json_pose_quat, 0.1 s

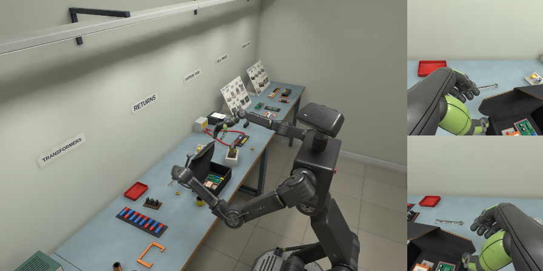R 647 -203 230, -3 74 -67, 100 1 -3, 40, tips 15 19 124, 21 74 125, 4 74 125, -13 75 122, -28 76 109. L 640 199 226, -2 -75 -66, -100 -2 5, 41, tips 15 -19 125, 21 -74 125, 4 -74 125, -12 -75 122, -28 -77 109. Base. Camera -52 1200 1185, 43 -74 -52, -87 -49 -1
{"right": {"position": [0.647, -0.203, 0.230], "rotation": [0.301, -0.647, -0.644, -0.275], "gripper": 0.040, "thumb": [0.015, 0.019, 0.124], "index": [0.021, 0.074, 0.125], "middle": [0.004, 0.074, 0.125], "ring": [-0.013, 0.075, 0.122], "little": [-0.028, 0.076, 0.109]}, "left": {"position": [0.640, 0.199, 0.226], "rotation": [0.302, 0.657, -0.632, 0.278], "gripper": 0.041, "thumb": [0.015, -0.019, 0.125], "index": [0.021, -0.074, 0.125], "middle": [0.004, -0.074, 0.125], "ring": [-0.012, -0.075, 0.122], "little": [-0.028, -0.077, 0.109]}, "base": [0.000, 0.000, 0.000]}

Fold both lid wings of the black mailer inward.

{"right": {"position": [0.661, -0.193, 0.221], "rotation": [0.300, -0.650, -0.642, -0.276], "gripper": 0.033, "thumb": [0.015, 0.023, 0.124], "index": [0.021, 0.070, 0.125], "middle": [0.004, 0.070, 0.125], "ring": [-0.013, 0.070, 0.122], "little": [-0.028, 0.071, 0.109]}, "left": {"position": [0.655, 0.187, 0.216], "rotation": [0.305, 0.653, -0.637, 0.275], "gripper": 0.032, "thumb": [0.015, -0.025, 0.124], "index": [0.021, -0.070, 0.125], "middle": [0.004, -0.070, 0.125], "ring": [-0.012, -0.070, 0.122], "little": [-0.028, -0.074, 0.109]}}
